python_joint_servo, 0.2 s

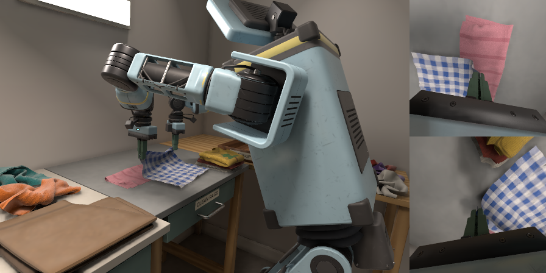R joints 108 20 -93 70 88 -84 -15, 595 -127 894, -1 0 -100, -90 44 1, 3. L joints 125 20 -118 82 105 -68 -31, 555 111 905, 0 0 -100, 100 3 0, 2. Torso joints 435. Base. Camera -200 792 1192, 55 -81 -19, -82 -57 7
right.servo_j([1.889, 0.355, -1.630, 1.215, 1.529, -1.462, -0.253])
right.gripper.move(0.003)
left.servo_j([2.178, 0.341, -2.055, 1.434, 1.832, -1.191, -0.541])
left.gripper.move(0.002)
torso.move(0.435)
base.move(0.000, 0.000, 0.000)

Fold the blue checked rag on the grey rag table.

right.servo_j([1.881, 0.349, -1.631, 1.203, 1.524, -1.456, -0.265])
left.servo_j([2.173, 0.337, -2.055, 1.427, 1.830, -1.190, -0.543])
left.gripper.move(0.003)
